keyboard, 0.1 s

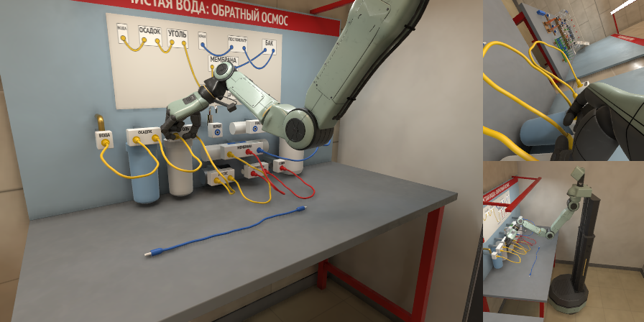R -212 157 941, -32 88 35, -84 -9 -53, 10, tips 22 36 129, 23 77 130, 8 53 88, -14 49 78. Base. Camera 396, 0 24 97, 100 1 0

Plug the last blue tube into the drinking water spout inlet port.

> d5 r5 s15 thumb 0 2 0 index 1 -2 1 middle 0 0 1
